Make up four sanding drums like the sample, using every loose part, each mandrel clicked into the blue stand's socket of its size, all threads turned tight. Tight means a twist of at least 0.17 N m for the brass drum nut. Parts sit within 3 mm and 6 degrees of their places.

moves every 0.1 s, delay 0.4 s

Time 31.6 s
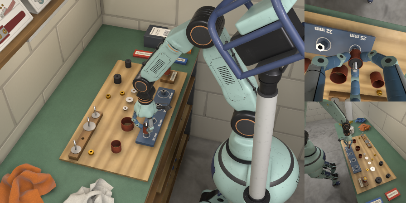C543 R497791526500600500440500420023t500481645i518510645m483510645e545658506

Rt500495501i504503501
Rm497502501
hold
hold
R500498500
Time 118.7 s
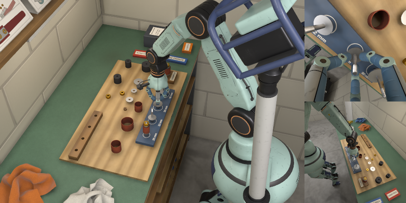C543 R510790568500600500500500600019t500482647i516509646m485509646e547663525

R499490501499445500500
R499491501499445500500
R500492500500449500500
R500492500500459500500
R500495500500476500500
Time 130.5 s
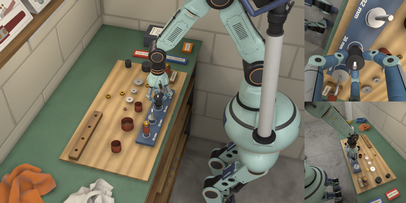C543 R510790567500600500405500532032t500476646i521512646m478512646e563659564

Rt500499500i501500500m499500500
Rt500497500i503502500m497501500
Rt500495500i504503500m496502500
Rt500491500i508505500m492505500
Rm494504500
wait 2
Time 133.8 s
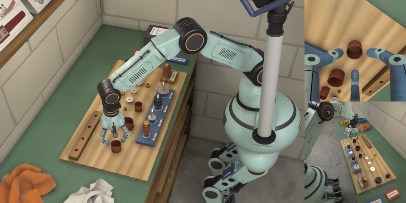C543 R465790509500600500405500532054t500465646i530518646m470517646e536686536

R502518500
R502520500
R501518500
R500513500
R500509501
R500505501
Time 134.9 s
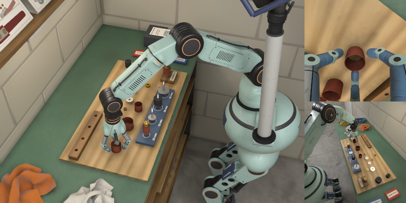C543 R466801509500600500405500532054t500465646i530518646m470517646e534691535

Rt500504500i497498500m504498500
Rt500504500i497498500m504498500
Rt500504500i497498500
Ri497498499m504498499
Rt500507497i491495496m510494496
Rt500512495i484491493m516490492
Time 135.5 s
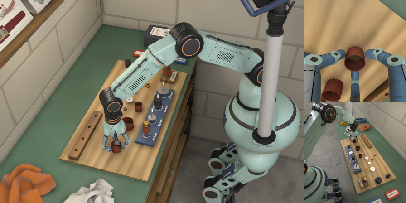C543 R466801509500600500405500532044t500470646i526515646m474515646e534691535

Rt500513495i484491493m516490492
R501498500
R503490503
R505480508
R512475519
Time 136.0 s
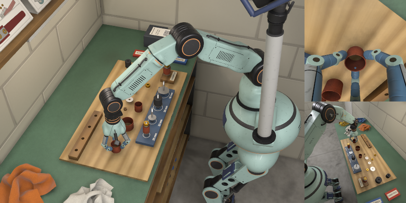C543 R466801509500600500405500532037t500473646i523513645m477513646e534691535

R520474530
R525475536
R527478538
R527481539500500499500
R527483540
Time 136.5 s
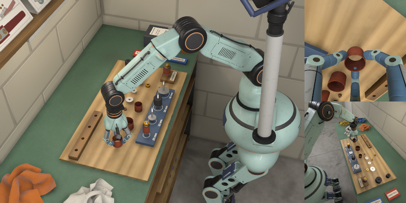C543 R468794513500600500405500532036t500474646i523513645m477513645e538684538

R527484540
R528484540
R528484541
R527484541
R528484541
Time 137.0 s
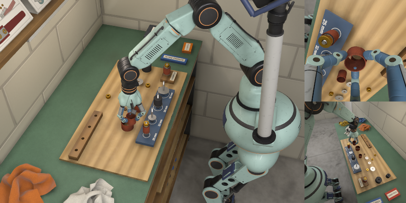C543 R482782534499600499405499532036t500474646i523513645m477513645e551668550

R527486540
R526491537
R524495534
R517502525
R510508515
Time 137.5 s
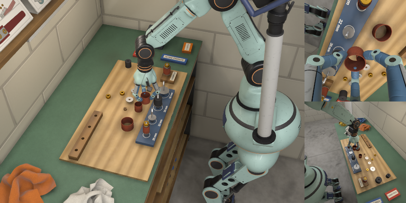C543 R498773556499600500405499532036t500474646i523513645m477513645e566657559

R503507506
hold
R500500500
hold
R501501499
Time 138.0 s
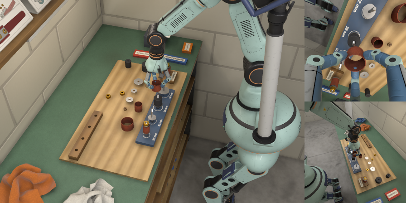C543 R508772572500600500405500532036t500474646i523513645m477513645e574653564

R502506492
R503511485
R502514487
R502515494
R501514499
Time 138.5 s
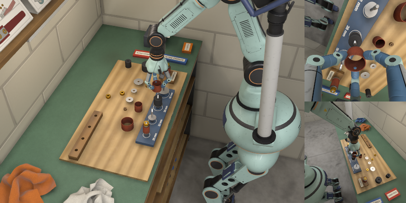C543 R509773572500600500405500532036t500474646i523513645m477513645e574653564

R500512500
R500516500
R500520500
R500520500
R500517500
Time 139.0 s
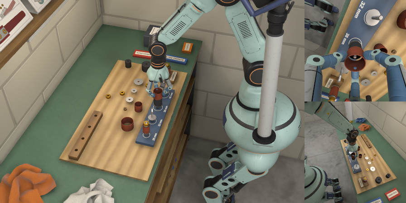C543 R510781567500600500405500532036t500474646i523513645m477513645e570655563

R500510500
hold
hold
Rt500509496i489494496m511493495
Rt500503499i496498499m504498499
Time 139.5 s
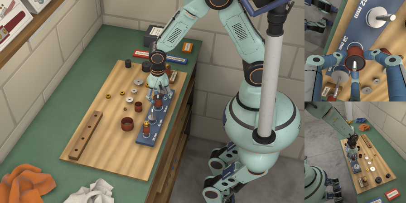C543 R510791567500600500405500532036t500474646i523513645m477513645e563659564

Rt500499500i501500500m499500500
Rt500497500i503501500m497501500
Rt500495500i504502500m496502500
Rt500494500i506503500m494504500
Rt500495501i504503501m495503501
hold
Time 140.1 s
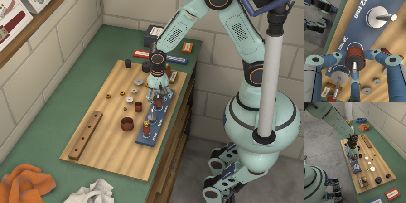C543 R510791567500600500405500532040t500472646i524514646m476514646e563659564

Ri501501501
hold
R500498500
R500488500
R499477501
R493469503
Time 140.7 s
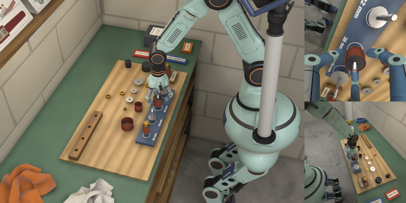C543 R510791567500600500405500532054t500465647i530517647m470517647e562659564

R485469507
R471487514
R459507519
R455521521
R457526520500500500500
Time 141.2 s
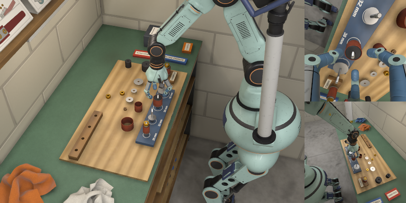C543 R507780568500600500405499532054t500465647i530517647m470517647e568656563

R462528518
R466527516
R475523512
R485518507
R494509503
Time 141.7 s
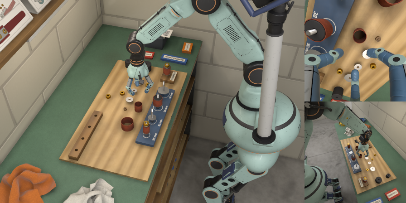C543 R486786578501600500405501532054t500465647i530517647m470517647e553666568

hold
R500500500
hold
hold
hold
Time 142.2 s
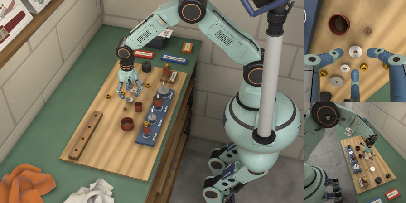C543 R477795583501600500405501532054t500465647i530517647m470517647e542677571

R500509500t500502499i497498499m503499499
R500517500t500507498i491495497m509495497
R500519500t500503499i497498499m503498499
R500517500t500507499i492495498m508495498
R500513500t500498502i503502502m497502502
R500509500
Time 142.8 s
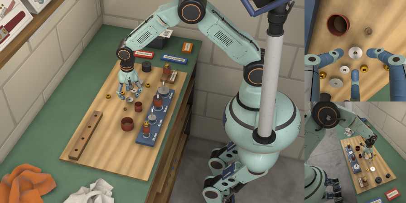C543 R477798583500600500405500532051t500466646i529516646m471516646e542678571

R500505500t500497501
Rt500499500
hold
Ri502501500
Rt500506500i497498500m504498500
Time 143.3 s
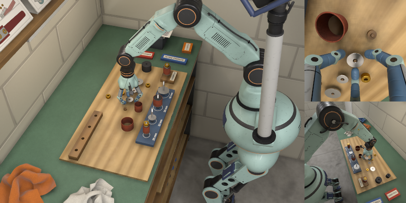C543 R477805583500600500405500532045t500468647i526515646m474515646e538682572

hold
Rt500506500m504497500
Rt500504500i496498500m504497500
Rt500503499i497498499m503498499
Rt500506498i493496498m507496498
Rt500509497i490494496m511494496
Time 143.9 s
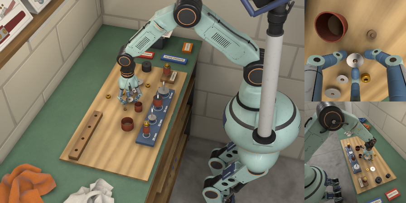C543 R477805583500600500405500532039t500473647i524514646m476514647e538682572

Rt500509497i490494496m511494496
R500499500t500508497m510494496
R500496500t500507498i492495497m508495497
R501492500t500506498i493496497m507495497
R505485498t500505498
R511476496i495497498m505496498
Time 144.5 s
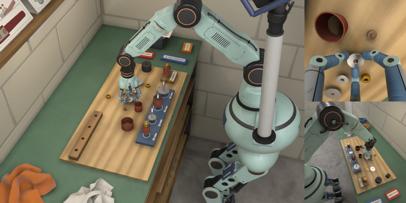C543 R477806583500600500405500532031t500478646i521512646m479512646e538682572

R522469492t500504498
R533466488i496498498m504497498
R539465486m505497498
R541466485t500506498i494497498m507496497
R540470486t500507497i492495497m509494496
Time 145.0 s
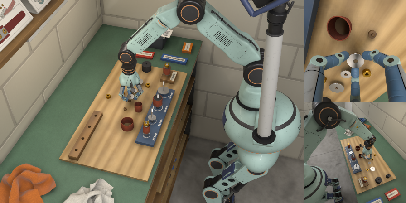C543 R479799582500600500405500532031t500477646i521512646m479512646e542677571

R538473487t500508497i491495497m510494496
R530483489
R520493492
R510498496
Rt500507498m508494497
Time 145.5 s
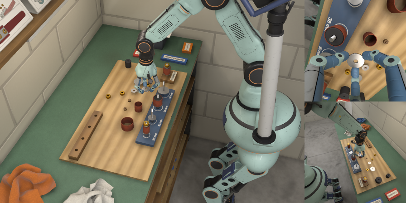C543 R499781575499600500405499532031t500477646i521512646m479512646e563659566

hold
hold
R501504493t500505498i494496498m507496497
R503509487t500504498i496497498m506497497
R503512489i497497499m505498498
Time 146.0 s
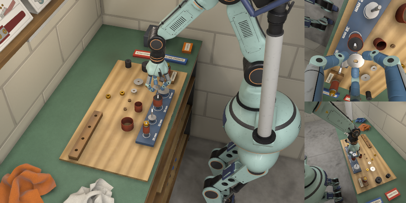C543 R509776571500600500405500532031t500477646i521512646m479512646e572654564

R502513495t500503499i497498499m504498499
R500512499t500505498i494497498m506496498
R500511500t500506498i493496497m507495497
R500511500
R500511500t500505498m506496497
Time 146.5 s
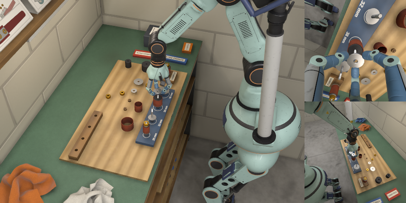C543 R510780568500600500405500532032t500477646i521512646m479512646e570655563

R501508500t500502499
Rt500494502i504503502m496503502
Ri506504504m494504504
Ri508505504m493505504
R500502500i508504504m493505504
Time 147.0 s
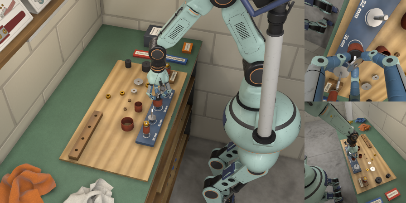C543 R510786567500600500405500532022t500482645i517509644m483509644e566657563

Ri508504504
Ri509505504
Ri510505504m494503502
Ri508504503
Rt500493500i514508503m488507502
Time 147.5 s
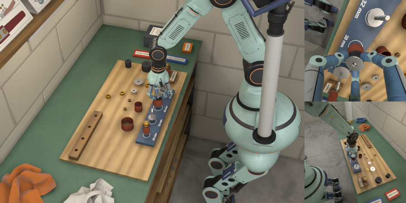C543 R510786567500600500405500532027t500476646i517510645m481511646e566657563

Rt500491500i506503499m486508502
Rt500493500i501501498m485509502
Rt500498500i498499498m497501499
Rm503498499
Rm505497499
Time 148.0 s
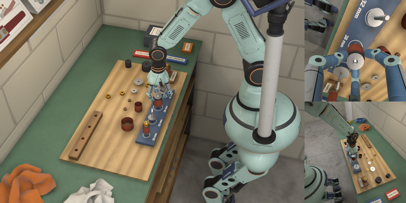C543 R510786567500600500405500532038t500474647i527516649m480512646e566657563

R500497500
R500488500500498500500
R499481504500493500500
R494481520499479500500
R490486535499465500500
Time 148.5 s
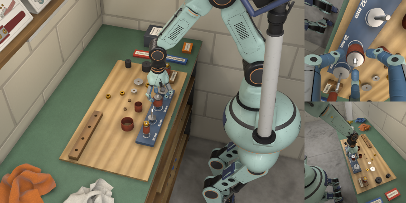C543 R510787567500600500405500532050t500468647i528516647m470517647e565657563

R488496541500457500500
R488504540500453500500
R489509539500451500500
R490511538500451500500
R489514538500450500500
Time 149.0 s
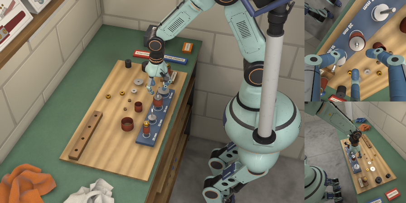C543 R508779576500600499400500502049t500468647i528516647m472516647e569656566

R489518537500451501500
R491523533500456501500
R493525527501463501500
R495522516501474501500
R498517506501485500500
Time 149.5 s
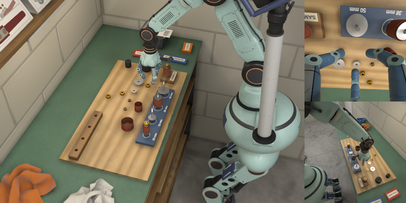C543 R502783597501600499438500422049t500468647i528516647m472516647e561662575

R500509502501493500500
R500503500
hold
hold
R500509500t500505500i495497500m505497500
